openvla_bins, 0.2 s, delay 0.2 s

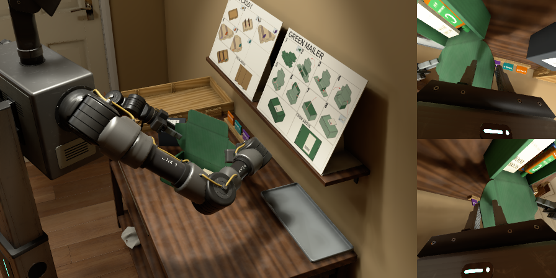R 101 70 1806, -14 10 99, -99 0 -14, 26. L -121 -23 1949, 78 49 39, -14 -47 87, 42. Base. Camera 1969, 0 -84 -55

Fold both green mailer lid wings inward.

121 129 124 128 132 130 30 126 132 120 127 123 126 32 128 128 128
